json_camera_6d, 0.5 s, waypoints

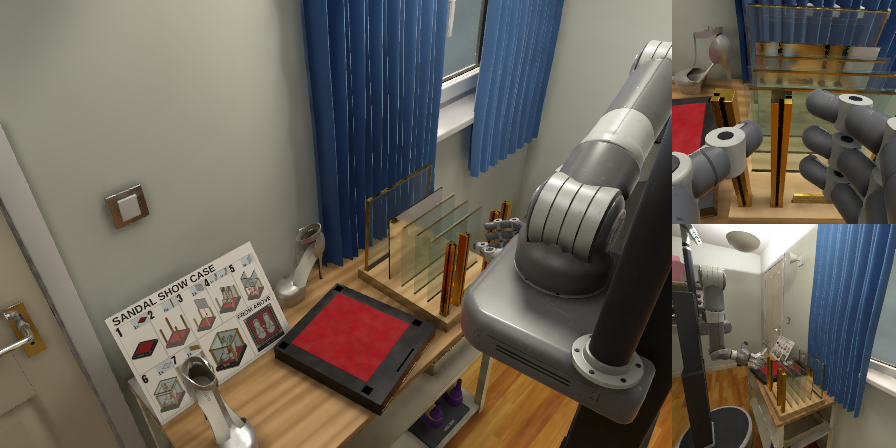R 395 45 1319, -63 -11 77, 73 -41 54, 31, tips 0 -29 175, 30 25 178, 0 25 178, -30 25 178. Base. Camera 1814, -4 -82 -57
{"arm": {"position": [0.395, 0.045, 1.319], "rotation": [-0.257, -0.904, -0.343, 0.733, -0.413, 0.540], "gripper": 0.031, "thumb": [0.000, -0.029, 0.175], "index": [0.030, 0.025, 0.178], "middle": [0.000, 0.025, 0.178], "ring": [-0.030, 0.025, 0.178]}, "base": [0.000, 0.000, 0.000]}

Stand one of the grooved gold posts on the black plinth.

{"arm": {"position": [0.358, 0.056, 1.375], "rotation": [-0.259, -0.904, -0.341, 0.735, -0.413, 0.538], "gripper": 0.033, "thumb": [0.000, -0.029, 0.176], "index": [0.030, 0.027, 0.178], "middle": [0.000, 0.027, 0.178], "ring": [-0.030, 0.027, 0.178]}, "base": [0.000, 0.000, 0.000]}
